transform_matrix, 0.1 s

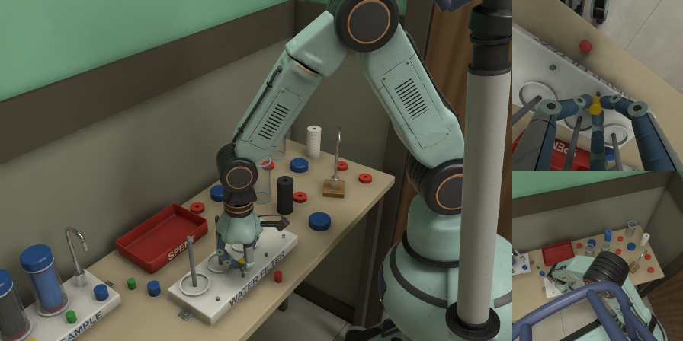R 350 156 886, 0 0 -100, 28 96 0, 11, tips 0 -17 146, 10 6 145, -10 6 145. Base. Camera 66 868 1619, 27 -80 -54, -95 -31 -2
matrix: -0.960 0.282 0.001 0.350 0.282 0.960 -0.004 0.156 -0.002 -0.003 -1.000 0.886; gripper: 0.011; thumb: 0.000 -0.017 0.146; index: 0.010 0.006 0.145; middle: -0.010 0.006 0.145
base: 0.000 0.000 0.000

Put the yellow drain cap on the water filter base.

matrix: -0.960 0.282 0.004 0.350 0.282 0.960 -0.001 0.156 -0.005 0.000 -1.000 0.882; gripper: 0.000; thumb: 0.000 0.000 0.137; index: -0.011 -0.006 0.131; middle: 0.011 -0.006 0.131
